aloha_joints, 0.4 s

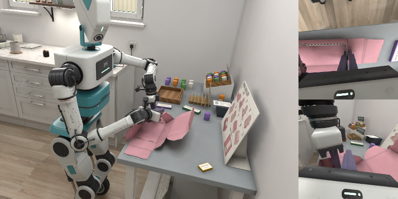R joints 12 6 -25 108 -119 56 -46, 461 104 946, 33 91 -24, 94 -34 0, 0. L joints 73 35 -84 117 -117 92 -96, 424 110 878, 21 1 -98, -5 100 0, 7. Torso joints 373. Base. Camera 623 -1055 1554, -19 89 -42, 97 24 7
[1.270, 0.604, -1.467, 2.046, -2.036, 1.600, -1.676, 0.05, 0.203, 0.099, -0.445, 1.880, -2.072, 0.980, -0.799, 0.00, 0.373, 0.000, 0.000, 0.000]

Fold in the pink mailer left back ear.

[1.270, 0.603, -1.467, 2.044, -2.036, 1.600, -1.678, 0.07, 0.183, 0.106, -0.451, 1.838, -2.041, 0.945, -0.861, 0.00, 0.373, 0.000, 0.000, 0.000]
